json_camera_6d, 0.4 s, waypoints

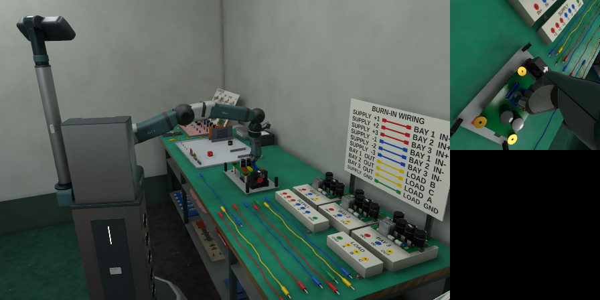R 132 48 1714, -28 58 77, 18 82 -55, 0, tips 36 54 115, 20 42 117, 6 35 74. Base. Camera 1527, -3 -94 -33
{"arm": {"position": [0.132, 0.048, 1.714], "rotation": [0.942, 0.012, 0.335, 0.184, 0.818, -0.545], "gripper": 0.000, "thumb": [0.036, 0.054, 0.115], "index": [0.020, 0.042, 0.117], "middle": [0.006, 0.035, 0.074]}, "base": [0.000, 0.000, 0.000]}

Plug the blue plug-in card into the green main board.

{"arm": {"position": [0.129, 0.047, 1.712], "rotation": [0.942, 0.014, 0.334, 0.182, 0.817, -0.547], "gripper": 0.000, "thumb": [0.028, 0.053, 0.117], "index": [0.020, 0.043, 0.117], "middle": [0.005, 0.035, 0.074]}, "base": [0.000, 0.000, 0.000]}
